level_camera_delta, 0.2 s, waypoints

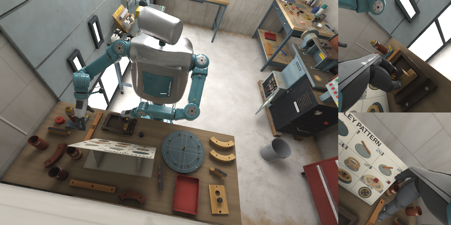R -360 763 419, 0 100 0, -16 0 -99, 96, tips 15 -12 123, 21 106 124, 4 106 125. L -185 930 521, -9 99 -5, 98 8 -17, 17, tips 16 -32 124, 21 -65 125, 4 -62 125. Base. Camera 1877, 10 83 55, 99 -11 0

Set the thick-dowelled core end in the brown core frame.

R500500500 L500506501500501500485t501488497i499509498m500503499 B500500500
